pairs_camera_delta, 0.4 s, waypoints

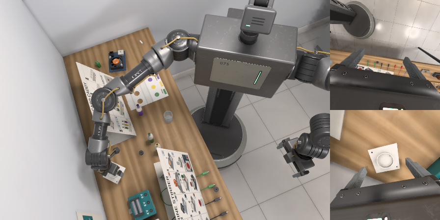R -275 310 1287, 6 42 91, 91 36 -23, 110. L 488 201 990, 6 42 91, 32 85 -41, 110. Base. Camera 1338, -6 -42 -91

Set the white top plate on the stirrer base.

R: position x=+0 y=+6 z=+11 rotation rx=-0.1 ry=-0.1 rz=+0.1 | L: position x=+0 y=+0 z=+0 | base forward=+0 left=+0 turn_left=+0.0
